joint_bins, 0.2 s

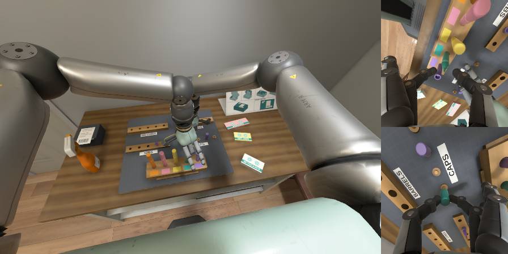R joints 96 14 -120 79 -63 13 -5, 578 -95 93, -3 2 -100, -94 33 4, 12, tips 0 -15 144, 23 78 145, 0 15 146, -23 83 144. L joints 103 4 -108 101 -69 13 27, 435 -50 181, -6 -3 -100, 93 35 -7, 31, tips 0 25 145, 23 -94 136, 0 -23 147, -23 -95 135. Torso joints 840. Base. Camera 133 -14 711, 62 -11 -78, -17 -98 0

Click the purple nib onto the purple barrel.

144 136 132 139 118 136 119 0 128 128 128 128 128 128 128 128 128 128 128 128 136 134 132 125 123 138 120 60 128 128 128 128 125 125 128 129 128 128 127 127 128 128 128 128
